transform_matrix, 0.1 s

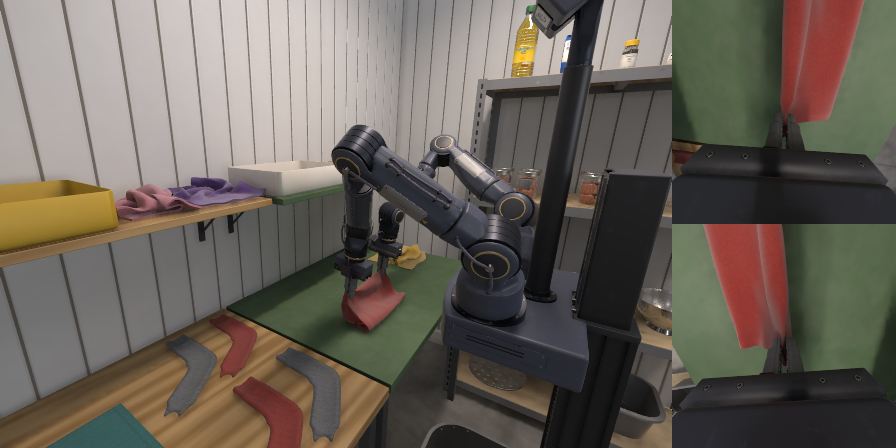R 456 -89 105, 12 0 -99, 99 0 12, 6. L 456 128 105, 13 0 -99, -99 0 -13, 5. Base. Camera -37 904 585, 56 -79 -27, -82 -58 1
right matrix: -0.002 0.992 0.125 0.456 1.000 0.001 0.003 -0.089 0.003 0.125 -0.992 0.105; gripper: 0.006
left matrix: -0.003 -0.992 0.129 0.456 -1.000 0.003 0.000 0.128 0.000 -0.129 -0.992 0.105; gripper: 0.005
base: 0.000 0.000 0.000

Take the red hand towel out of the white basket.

right matrix: -0.002 0.996 0.088 0.478 1.000 0.002 0.001 -0.088 0.001 0.088 -0.996 0.091; gripper: 0.005
left matrix: -0.003 -0.996 0.092 0.477 -1.000 0.003 -0.002 0.128 0.002 -0.092 -0.996 0.092; gripper: 0.000
